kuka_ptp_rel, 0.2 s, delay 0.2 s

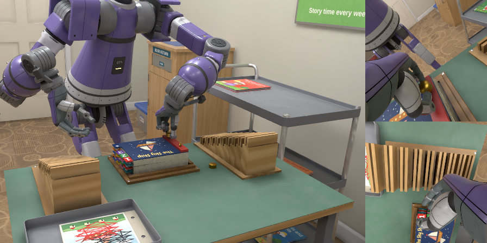R joints 5 36 32 131 67 -99 145, 365 -309 181, 64 64 -42, -30 -30 -91, 28, tips 15 26 125, 21 68 126, 4 69 125, -12 69 121. L joints 94 11 -99 81 -77 95 56, 354 6 76, 0 0 -100, 96 -28 0, 10, tips 18 -28 106, 18 -64 107, 7 -43 69, -10 -40 61. Torso joints 457. Base. Camera 1293 -787 538, -70 64 -31, 66 75 4

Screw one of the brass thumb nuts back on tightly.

R: PTP_REL {A1 0.03, A2 0.01, A3 -0.05, A4 -0.08, A5 -0.03, A6 0.02, A7 -0.03}
R: GRIP(28.1)
L: PTP_REL {A1 3.22, A2 -2.93, A3 -5.83, A4 6.01, A5 -7.26, A6 1.32, A7 -15.63}
L: GRIP(0.0)
L: SET_middle({middle_x 0.0, middle_y 0.0, middle_z -1.9})
